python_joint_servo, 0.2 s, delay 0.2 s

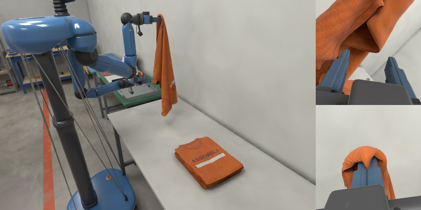R joints -32 54 126 -32 -95 0, 603 -31 808, 100 -1 -9, -1 -100 1, 5. L joints -6 -12 111 99 -39 -58, 512 32 393, 69 -69 22, -68 -50 54, 59. Torso joints 830. Base. Camera -55 -1251 902, 40 79 -46, 88 -47 -5
right.servo_j([-0.554, 0.942, 2.195, -0.560, -1.655, -0.005])
right.gripper.move(0.005)
left.servo_j([-0.104, -0.212, 1.938, 1.733, -0.674, -1.010])
left.gripper.move(0.059)
torso.move(0.830)
base.move(0.000, 0.000, 0.000)

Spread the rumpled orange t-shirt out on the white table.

right.servo_j([-0.555, 0.942, 2.195, -0.563, -1.653, -0.005])
right.gripper.move(0.000)
left.servo_j([-0.112, -0.172, 1.833, 1.982, -0.733, -0.989])
left.gripper.move(0.055)
